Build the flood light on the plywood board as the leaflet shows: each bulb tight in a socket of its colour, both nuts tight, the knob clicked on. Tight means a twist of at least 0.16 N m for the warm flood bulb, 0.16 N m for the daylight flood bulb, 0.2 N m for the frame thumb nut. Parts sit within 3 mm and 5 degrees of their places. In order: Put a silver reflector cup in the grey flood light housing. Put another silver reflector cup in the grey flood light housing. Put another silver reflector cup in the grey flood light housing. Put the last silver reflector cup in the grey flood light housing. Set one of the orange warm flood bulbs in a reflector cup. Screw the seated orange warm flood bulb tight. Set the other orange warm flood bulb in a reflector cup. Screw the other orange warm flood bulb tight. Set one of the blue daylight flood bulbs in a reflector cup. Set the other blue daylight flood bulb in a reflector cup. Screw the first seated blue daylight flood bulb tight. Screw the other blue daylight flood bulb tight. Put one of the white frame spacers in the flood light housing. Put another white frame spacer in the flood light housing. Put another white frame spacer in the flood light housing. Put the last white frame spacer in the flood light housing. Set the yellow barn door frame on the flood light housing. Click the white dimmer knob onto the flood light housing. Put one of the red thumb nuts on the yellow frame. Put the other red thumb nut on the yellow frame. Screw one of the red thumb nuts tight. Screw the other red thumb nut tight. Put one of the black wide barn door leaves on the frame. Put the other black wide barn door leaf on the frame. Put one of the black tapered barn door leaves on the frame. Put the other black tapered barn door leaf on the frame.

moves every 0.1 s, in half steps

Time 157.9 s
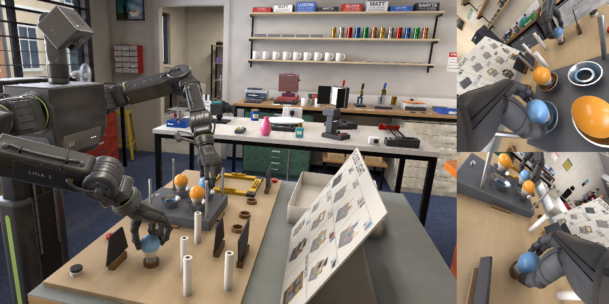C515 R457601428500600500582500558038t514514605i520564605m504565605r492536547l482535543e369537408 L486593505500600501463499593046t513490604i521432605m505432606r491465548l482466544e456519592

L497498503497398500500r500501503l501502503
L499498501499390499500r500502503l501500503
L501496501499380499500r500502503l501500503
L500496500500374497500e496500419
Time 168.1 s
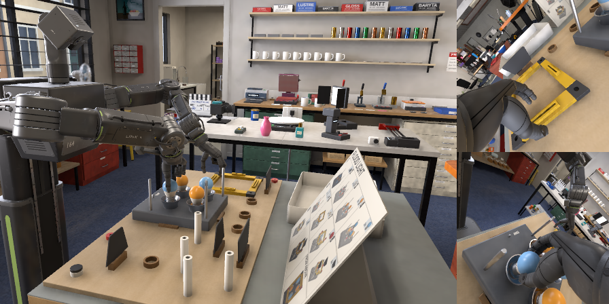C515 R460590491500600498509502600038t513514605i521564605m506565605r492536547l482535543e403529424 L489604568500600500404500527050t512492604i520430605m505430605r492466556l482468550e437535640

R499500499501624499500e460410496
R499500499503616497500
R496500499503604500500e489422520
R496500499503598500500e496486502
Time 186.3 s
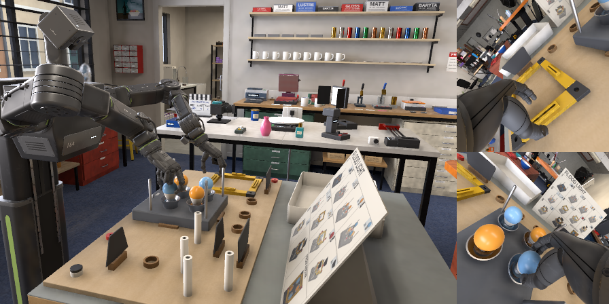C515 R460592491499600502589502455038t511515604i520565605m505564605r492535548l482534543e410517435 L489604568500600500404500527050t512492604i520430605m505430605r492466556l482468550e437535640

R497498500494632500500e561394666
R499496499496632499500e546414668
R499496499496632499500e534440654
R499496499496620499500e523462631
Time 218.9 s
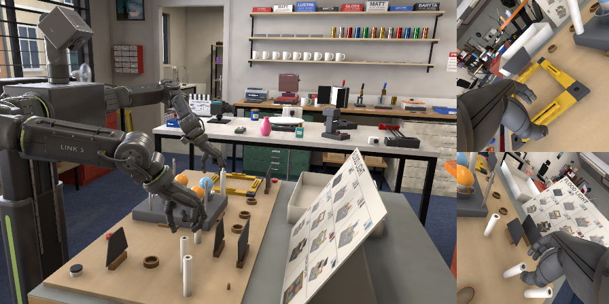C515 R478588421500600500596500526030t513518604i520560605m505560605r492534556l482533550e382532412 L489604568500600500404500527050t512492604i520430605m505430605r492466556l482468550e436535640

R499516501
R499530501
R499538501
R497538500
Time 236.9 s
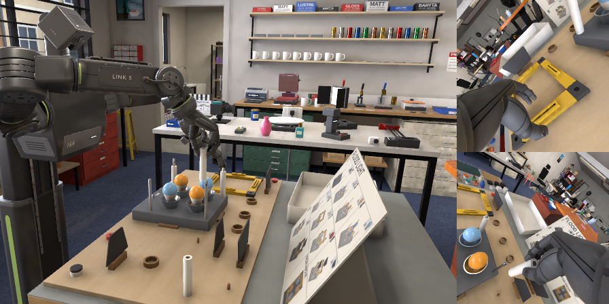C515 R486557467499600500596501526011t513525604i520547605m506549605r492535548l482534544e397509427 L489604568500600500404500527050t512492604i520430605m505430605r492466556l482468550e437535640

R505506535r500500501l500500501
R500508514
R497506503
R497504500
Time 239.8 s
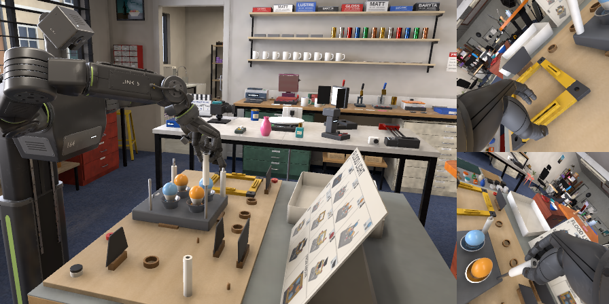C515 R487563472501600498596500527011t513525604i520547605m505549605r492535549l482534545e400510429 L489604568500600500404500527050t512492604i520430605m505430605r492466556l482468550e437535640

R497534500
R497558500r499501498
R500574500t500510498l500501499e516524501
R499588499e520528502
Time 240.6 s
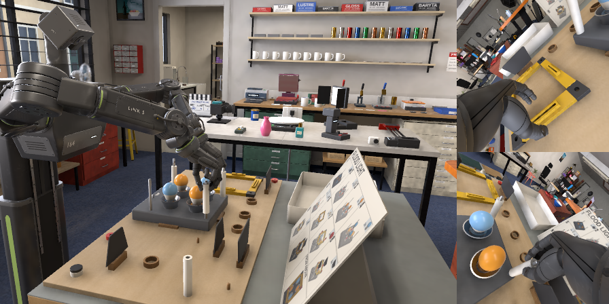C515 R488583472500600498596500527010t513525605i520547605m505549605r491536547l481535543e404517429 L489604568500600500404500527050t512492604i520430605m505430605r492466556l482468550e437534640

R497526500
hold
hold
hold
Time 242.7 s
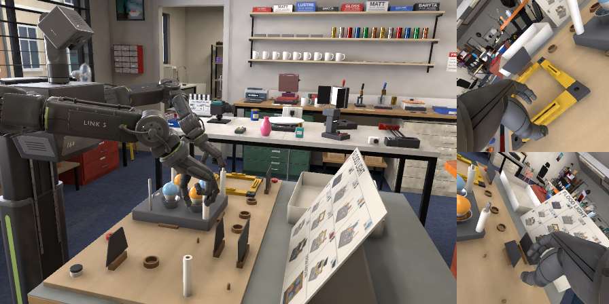C515 R484578434501600500596500527030t512518605i520560606m505560606r491534555l482533549e389524416 L489604568500600500404500527050t512492604i520430605m505430605r492466556l482468550e436535640

R482528358e490540488
R482528358500502500500e500536494
R483528366e511534500
R485532399
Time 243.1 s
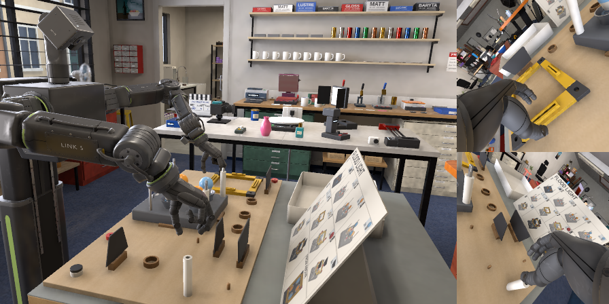C515 R482583407500600501597500526030t512518605i520560606m505560606r491534555l482533550e388531414 L489604568500600500404500527050t512492604i520430605m505430605r492466556l482468550e436535640

R489534438
R495528473
R497516492
R499506501
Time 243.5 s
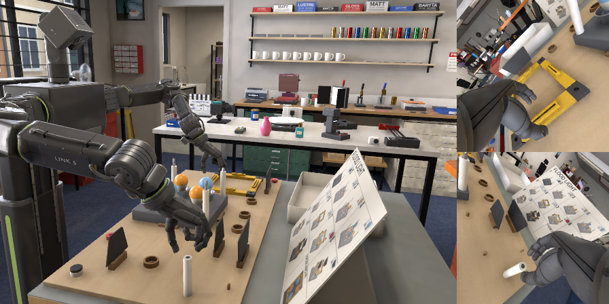C515 R481588402500600500597500526030t512518605i520560606m505560606r491534555l482533550e389535415 L489604568500600500404500527050t512492604i520430605m505430605r492466556l482468550e437535640

hold
hold
hold
R499506501
R497516503
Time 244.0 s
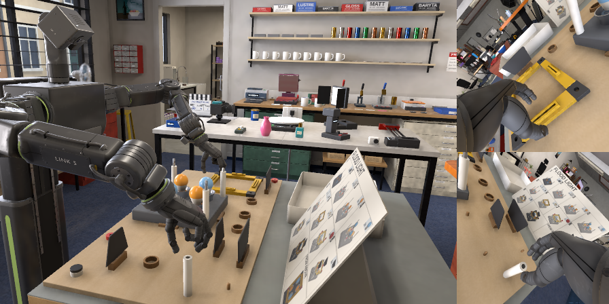C515 R481588402500600500597500526030t512518605i520560606m505560606r491534555l482533550e389535415 L489604568500600500404500527050t512492604i520430605m505430605r492466556l482468550e437534640

R497530503
R497538503
R499538501
R499530501
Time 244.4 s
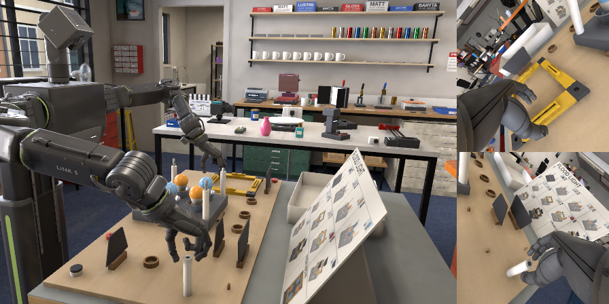C515 R481594402500600500597500526030t512518605i520560606m505560606r491534555l482533550e389537415 L489604568500600500404500527050t512492604i520430605m505430605r492466556l482468550e437534640

R499520501
R497510503
R497504503
hold
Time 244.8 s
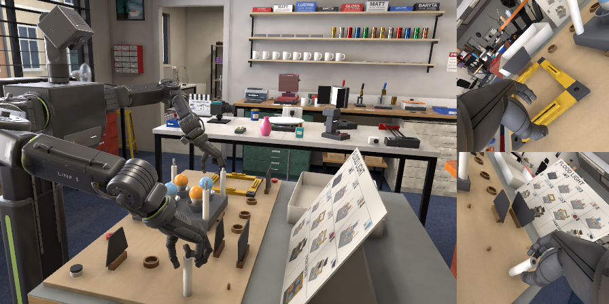C515 R482596402500600500597500526030t512518605i520560606m505560606r491534555l482533550e390539415 L489604568500600500404500527050t512492604i520430605m505430605r492466556l482468550e437534640

hold
hold
Rt501507500i500494500m500494500
hold
Ri500494500m500494500
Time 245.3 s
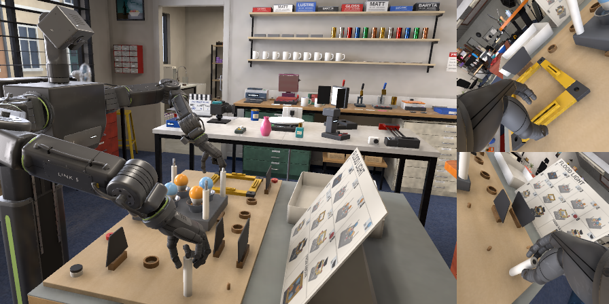C515 R482597402500600500597500526019t513523605i520555606m505555606r491534555l482533550e390539415 L489604568500600500404500527050t512492604i520430605m505430605r492466556l482468550e437534640

Rt500505500i500493500m500494500
Rt500505500i500494500m500494500
Rt500506500i500493500m500494500
Rt500501499i500493499m500499499
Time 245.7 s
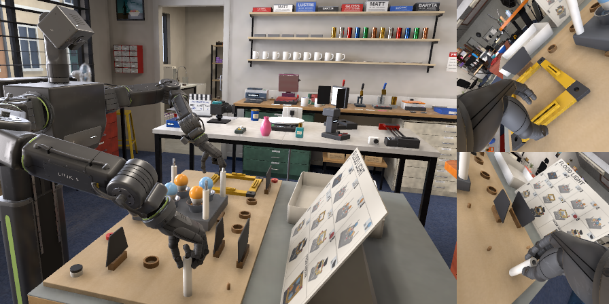C515 R482597402500600500597500526012t513526605i520549606m506551607r491534555l482533550e390539415 L489604568500600500404500527050t512492604i520430605m505430605r492466556l482468550e437534640

Rt500503499i499495500m500497499
Rt500509498i499497499m500495498
Rt501513497m499494498r500500498l501500498
R497496500t501511497i499498498m499495498
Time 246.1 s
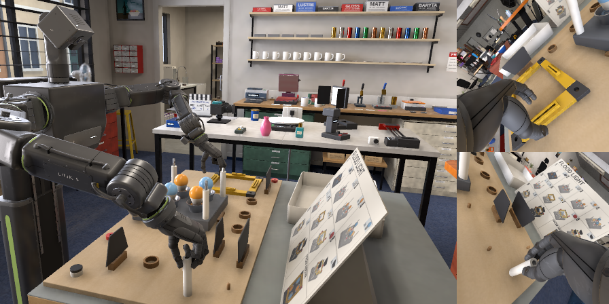C515 R482597402500600500597500526011t513526605i520548606m506550606r491534555l482533549e390539415 L489604568500600500404500527050t512492604i520430605m505430605r492466556l482468550e437534640

R497488500i499497498r500500498
R497474500i499496498r500500498l500500498
R497460503r500500498
R491448522e487468496
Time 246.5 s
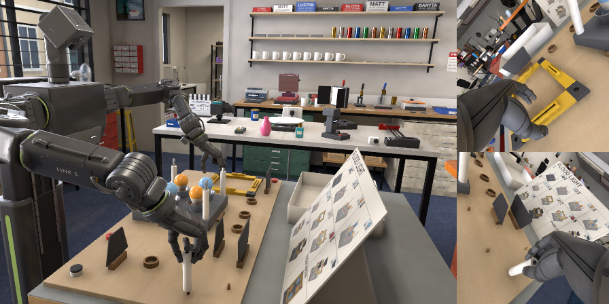C515 R481594402500600500597500526010t513527605i520548605m505550606r491534552l482533547e389538415 L489604568500600500404500527050t512492604i520430605m505430605r492466556l482468550e437535640

R478442550t500509498r500500498l500501498
R463442583
R454446605t500510498r500501498
R449450616t500511497i499495499m500494498
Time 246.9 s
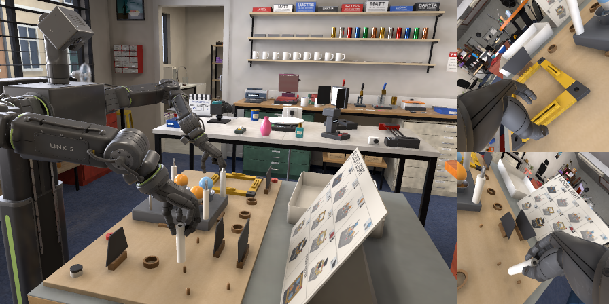C515 R476584415501600499597500526010t513526605i520548605m505550606r491534550l482534545e381531412 L489604568500600500404500527050t512492604i520430605m505430605r492466556l482468550e436535640

R449454622t500512496m500493497r500501498l500501499
R448454624i499495498l500501498
R448456624r500501498e467472497
R448456624e477470501
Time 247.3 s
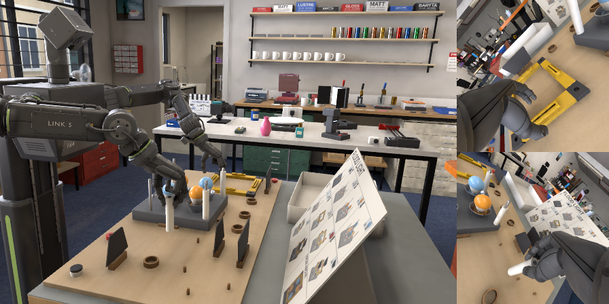C515 R467576435501600499597499526010t513527605i520548605m505550606r491535548l481535543e373526410 L489604568500600500404500527050t512492604i520430605m505430605r492466556l482468550e436535640

R446456625
R446456625
R448456624
R448456624
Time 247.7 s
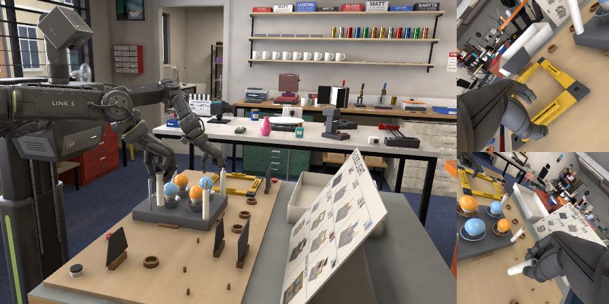C515 R459569455501600499597499526010t513527605i520548605m505550606r491536547l481535543e371522411 L489604568500600500404500527050t512492604i520430605m505430605r492466556l482468550e437535640

R448454624e519460515
R446456622e526450522
R448456624e532444527
R454466608e534450529
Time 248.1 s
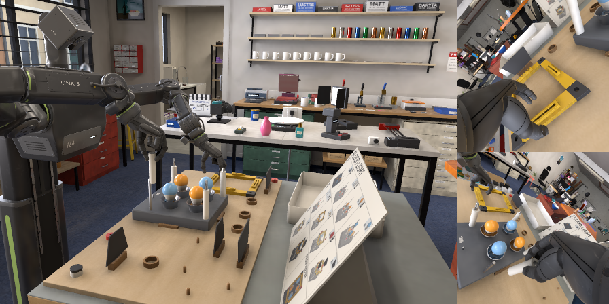C515 R450562475501600500597499526010t513527605i520548605m505550606r491536547l481535543e374514414 L489604568500600500404500527050t512492604i520430605m505430605r492466556l482468550e437535640

R465482582
R478496550
R487506526
R492508509
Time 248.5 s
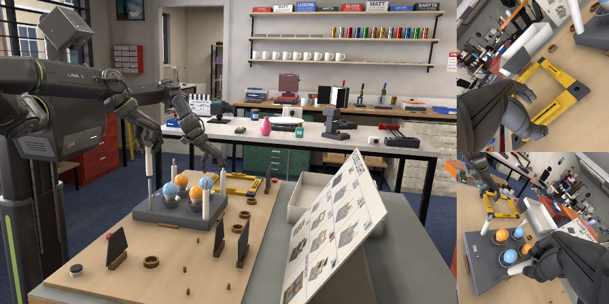C515 R447561484500600500597500526010t513527605i520548605m505550606r491536547l481535543e378510417 L489604568500600500404500527050t512492604i520430605m505430605r492466556l482468550e437535640

Rt500509498i499497499m500494497
R497502500r500500501l501499501
hold
Rm500495498
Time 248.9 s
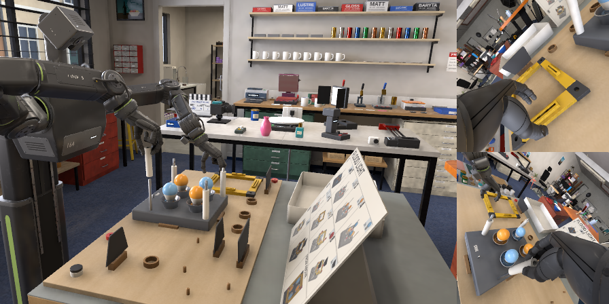C515 R446562484500600500597500526011t513526605i520548605m505550606r492536548l482534544e378510417 L489604568500600500404500527050t512492604i520430605m505430605r492466556l482468550e437535640

hold
hold
R499502501497500500500
R499504501493500502500
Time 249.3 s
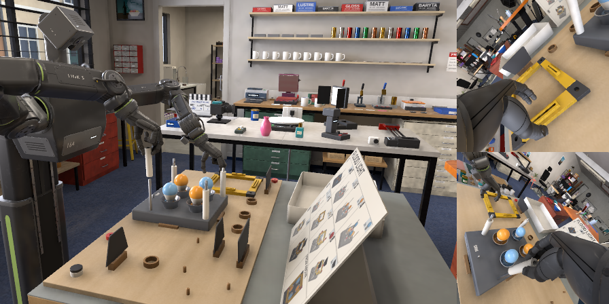C515 R446562484500600500597500526011t513526605i520548605m506550606r492536548l482534544e379510417 L489604568500600500404500527050t512492604i520430605m505430605r492466556l482468550e437535640

R499506501490500502500
R499504501490500502500
R499502501
R499502501
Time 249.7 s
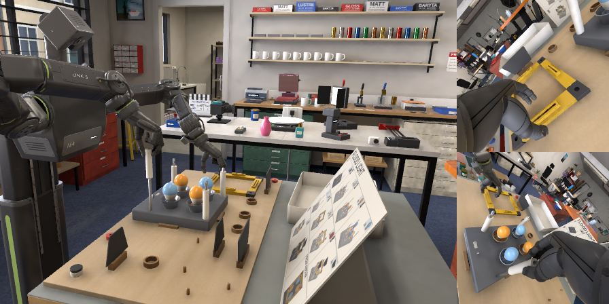C515 R447563484499600495597502526011t513526605i520548605m506550606r492536548l482534544e381508419 L489604568500600500404500527050t512492604i520430605m505430605r492466556l482468550e437535640

hold
hold
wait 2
R497500500497500500500
hold
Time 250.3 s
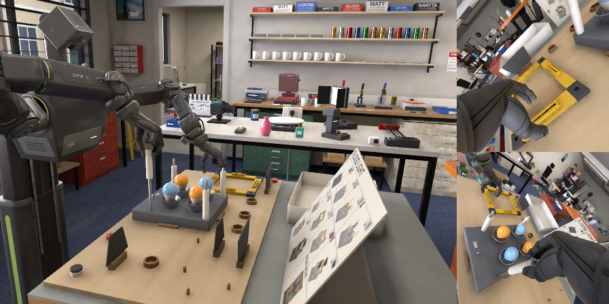C515 R447563484499600494597502526011t513526605i520548605m506550606r492536548l482534544e381508419 L489604568500600500404500527050t512492604i520430605m505430605r492466556l482468550e437535640

R497506500496500499500
R499512499
R499514499
R497514500500500500500
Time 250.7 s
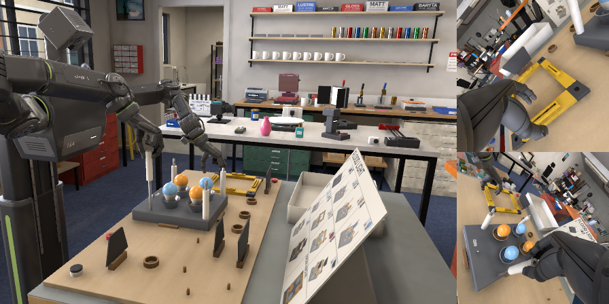C515 R447565484500600492597502526011t513526605i520548605m506550606r492536548l482534544e382508419 L489604568500600500404500527050t512492604i520430605m505430605r492466556l482468550e437535640

R497510500
hold
hold
hold
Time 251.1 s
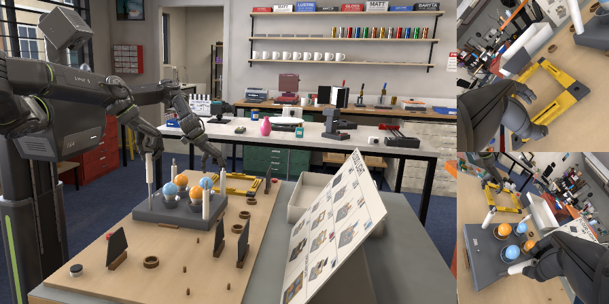C515 R447566484499600492597503526011t513526605i520548605m506550606r492536548l482534544e382509419 L489604568500600500404500527050t512492604i520430605m505430605r492466556l482468550e437535640

hold
R497514500t501512496i499496499m499493497
R499530501t501513496
R499550501r500500499l500501499
R499562501i499495498e523520499
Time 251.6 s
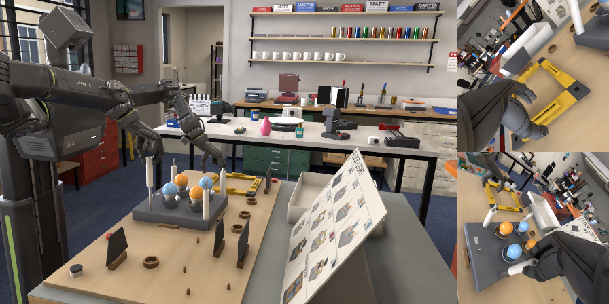C515 R447570484499600492597503526010t513527605i520548606m505550606r492536548l482534544e384511419 L489604568500600500404500527050t512492604i520430605m505430605r492466556l482468550e437535640

R497576500e525528499
R497580500e528532499
R497572500
R497556500
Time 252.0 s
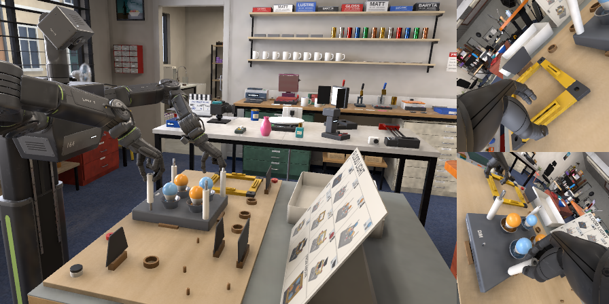C515 R447583484499600492597503526010t513527605i520548605m505550606r492535548l482535543e388515419 L489604568500600500404500527050t512492604i520430605m505430605r492466556l482468550e437535640

R497538500
R497522500
hold
R497504500t499512496r500501499
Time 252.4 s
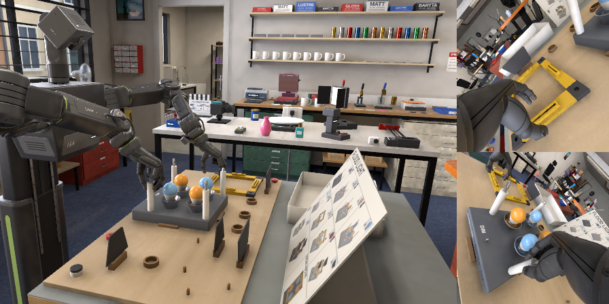C515 R447588484499600492597503526010t513527605i520548605m505550606r492535548l482535543e390518418 L489604568500600500404500527050t512492604i520430605m505430605r492466556l482468550e437535640

hold
hold
Rt500514496m500492497
Rt500515495i499494498
Rt500508498i499497499m500496498 L499502499t500499500
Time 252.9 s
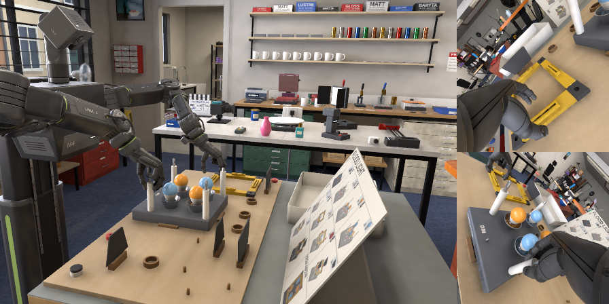C515 R447588484500600492597502526010t513527605i520548605m505550606r492536547l482535543e390519418 L489604568500600500404500527050t512492604i520430605m505430605r492466556l482468550e437535640

R499500499500502500500t500499500i499500500m499500500 L499510499t500492500i499504500m500504500r500500499
Ri500501500m500501500 L500522500t500498500i500502500m500502500r499500500
R499500499500500500500t500498500i500502500m500502500 L499534501t500495500i500503500m500503500r500500499
R497492500t500498500i500503500m500502500 L499538501t501487498i500507499m500507498r500500498l500499498
